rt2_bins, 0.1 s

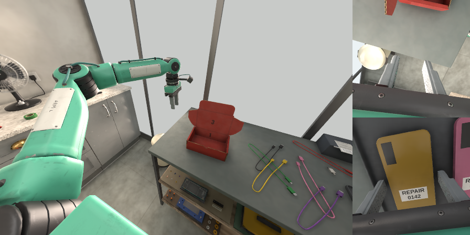R 551 -568 24, 0 -1 -100, -11 -99 1, 87. L 666 304 226, 1 -8 -100, -100 -3 0, 40. Base. Camera 135 38 547, 74 36 -56, 44 -90 0

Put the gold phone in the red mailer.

0 128 128 128 128 128 128 62 128 128 128 128 128 128 162 128 128 128
